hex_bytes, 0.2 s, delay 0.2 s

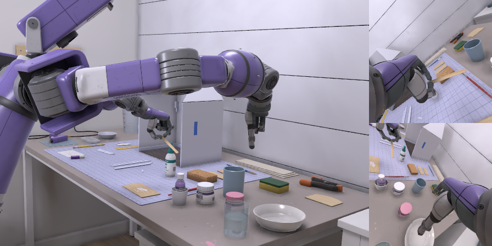R 206 241 1222, 0 100 0, 14 0 99, 72, tips 15 -12 123, 15 106 124, 6 44 74, -10 40 66. L -69 299 1519, 19 96 21, -80 28 -53, 0, tips 18 -34 107, 19 -55 108, 7 -44 64, -11 -42 57. Camera 482, 0 16 99, 100 -3 0

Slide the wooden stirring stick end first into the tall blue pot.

80080080080080080041980080080080080080080080080080080080089765D6CC8C66E3A3AFFF800800800800800800800800800800800800
